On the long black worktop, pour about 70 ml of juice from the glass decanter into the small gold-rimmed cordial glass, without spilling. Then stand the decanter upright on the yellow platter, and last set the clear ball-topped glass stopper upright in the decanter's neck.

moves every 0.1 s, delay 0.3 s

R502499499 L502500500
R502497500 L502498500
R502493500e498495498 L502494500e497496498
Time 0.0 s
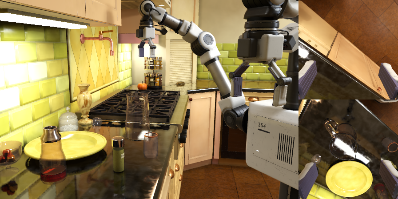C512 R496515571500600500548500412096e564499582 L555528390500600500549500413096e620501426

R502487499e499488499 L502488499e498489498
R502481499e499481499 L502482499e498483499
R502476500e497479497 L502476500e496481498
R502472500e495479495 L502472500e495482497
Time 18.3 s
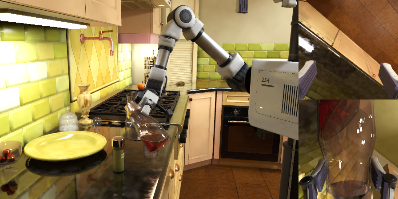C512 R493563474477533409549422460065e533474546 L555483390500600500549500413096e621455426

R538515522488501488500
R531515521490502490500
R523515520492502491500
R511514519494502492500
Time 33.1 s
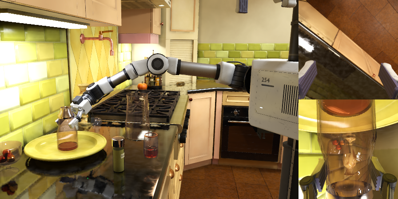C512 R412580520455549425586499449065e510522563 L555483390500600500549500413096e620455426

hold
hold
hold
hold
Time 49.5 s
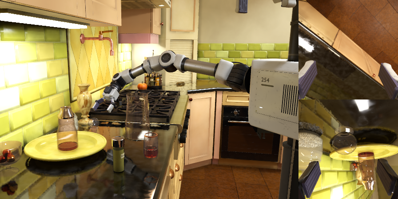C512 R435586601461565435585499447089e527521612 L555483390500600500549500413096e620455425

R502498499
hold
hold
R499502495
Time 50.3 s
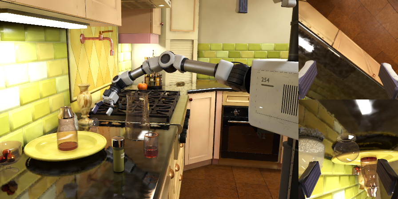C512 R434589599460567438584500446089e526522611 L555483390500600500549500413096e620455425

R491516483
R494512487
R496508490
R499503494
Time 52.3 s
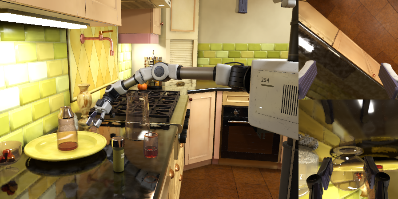C512 R426599589460567437584500446052e517533597 L555483390500600500549500413096e620455426

R498457474496497500500
R496459466
R495463461499500501500
R495465459501502501500
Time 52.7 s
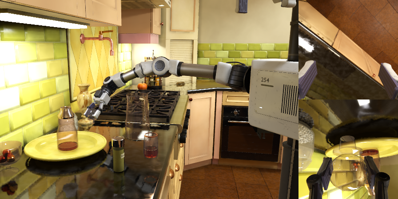C512 R425585584462563432586497449052e518527598 L555483390500600500549500413096e621455426

R496466459502503501500
R496466459503502500500
R495467459503501500500
R494467459503501500500
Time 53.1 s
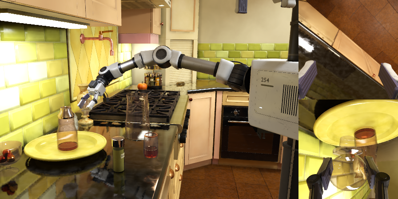C512 R422570568461563433585497448052e518514593 L555483390500600500549500413096e621455425

R494468458
R494468457
R494471457500500500500
R494477456
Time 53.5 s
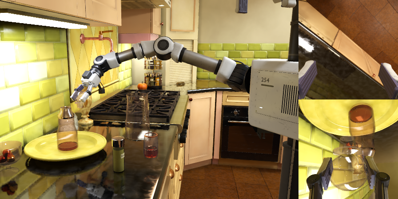C512 R419557551460566436584500446052e518504584 L555483390500600500549500413096e621455426

R494485456501500500500
R495494461
R497500470500501501500
R499505481
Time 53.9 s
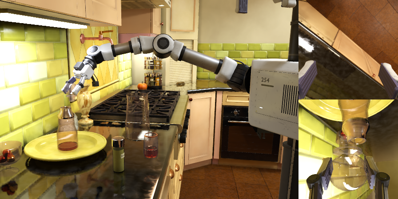C512 R415547532460567437584499446052e516501571 L555483390500600500549500413096e621455426

R501507491
R503505497 L503499501
hold
R503498500
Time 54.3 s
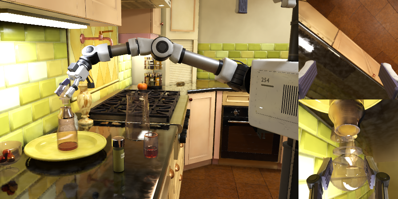C512 R413548521460567438584500446052e514504561 L555483390500600500549500413096e621455426

hold
hold
R503503500
R502508500
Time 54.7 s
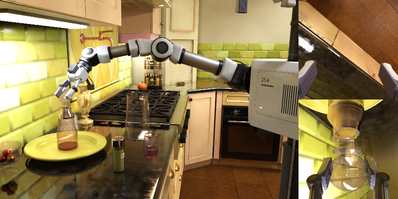C512 R413550521459567438584500446052e514505561 L555483390500600500549500413096e621455426

R502511500
R503512500
R503510500
R503508500
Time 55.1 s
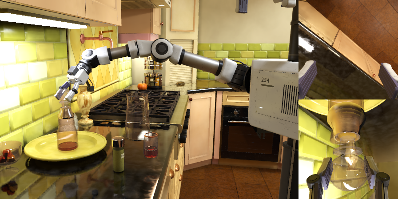C512 R412552520459567438584500446052e514506560 L555483390500600500549500413096e621455426

R503503500
hold
hold
hold
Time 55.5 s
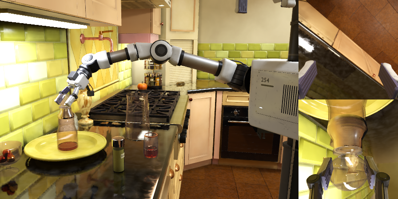C512 R412557521459567438584500446052e513508561 L555483390500600500549500413096e621455426

hold
R504500500
hold
hold
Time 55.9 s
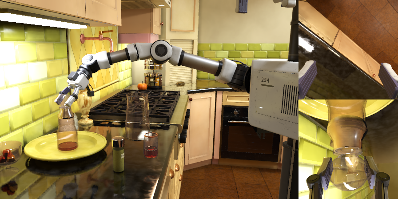C512 R412557521459567438584500446052e513508561 L555483390500600500549500413096e621455426

hold
hold
R502500500500500500532
hold
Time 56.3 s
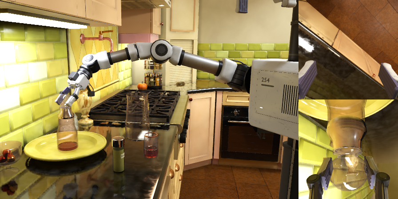C512 R413557521459567438584500445052e513507561 L555483390500600500549500413096e621455426

hold
hold
hold
hold
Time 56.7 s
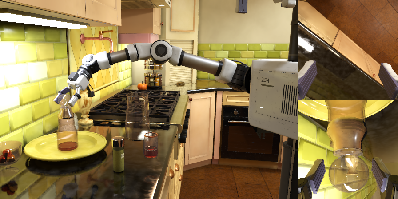C512 R412557521459567438584500446083e513508561 L555483390500600500549500413096e621455426

R504497502
R506494505
R510490511
R514486517
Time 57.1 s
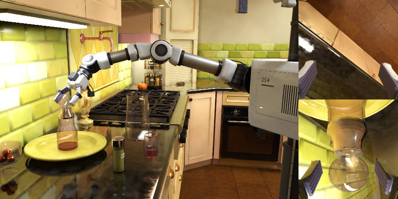C512 R413557521459567438584500446084e513508561 L555483390500600500549500413096e621455426

R518486523
R522487529
R522489529
R520491526
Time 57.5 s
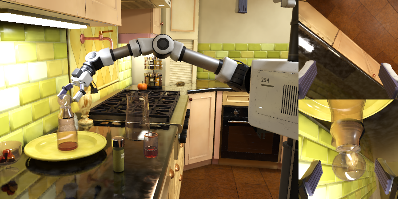C512 R416553526459566437584500445084e515501566 L555483390500600500549500413096e621455426

R515494520
R511496513
R507497507
hold
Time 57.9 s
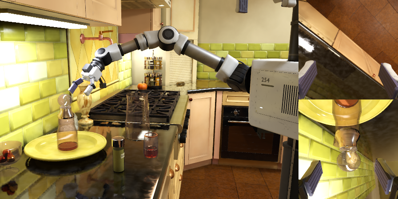C512 R424550538459566437584500445084e522492579 L555483390500600500549500413096e621455426

hold
R502499500
hold
hold
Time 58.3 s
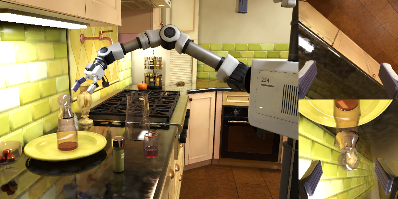C512 R426549541459567437584500445084e524491584 L555483390500600500549500413096e620455426

hold
R502498500
R501498500
hold
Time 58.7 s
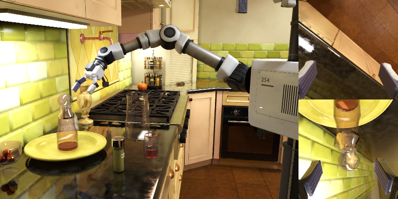C512 R426549541459567438584500445084e524491584 L555483390500600500549500413096e620455426

hold
hold
hold
hold
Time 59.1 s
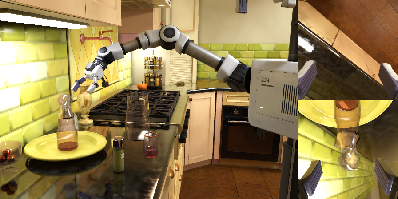C512 R426549541459567438584500445084e524491584 L555483390500600500549500413096e620455426

hold
hold
hold
hold
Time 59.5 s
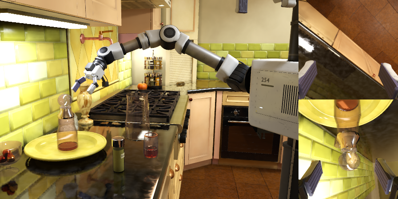C512 R426549541459567438584500446084e524491584 L555483390500600500549500413096e620455426

hold
hold
hold
hold
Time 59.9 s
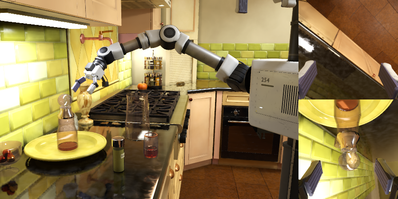C512 R426549541459567438584500446084e524491584 L555483390500600500549500413096e620455426

hold
hold
hold
hold
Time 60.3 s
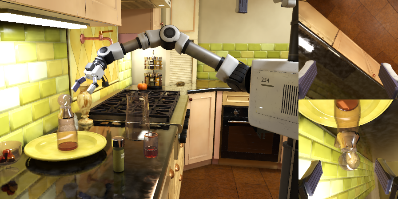C512 R426549541459567438584500446084e524491584 L555483390500600500549500413096e620455426

done
